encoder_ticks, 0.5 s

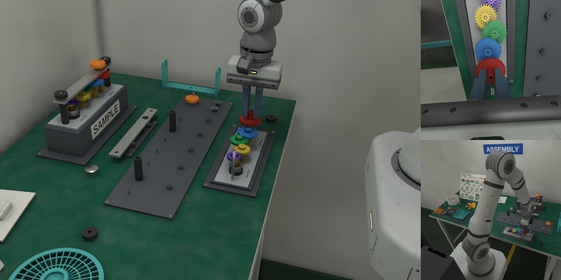R joints 25 25 129 0 26 67, 423 -169 82, 0 0 -100, 100 -3 0, 13. Torso joints 511. Base. Camera 307 709 568, 19 -82 -54, -97 -25 3
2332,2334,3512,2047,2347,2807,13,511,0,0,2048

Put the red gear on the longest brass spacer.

2332,2349,3513,2046,2332,2807,28,511,0,0,2048
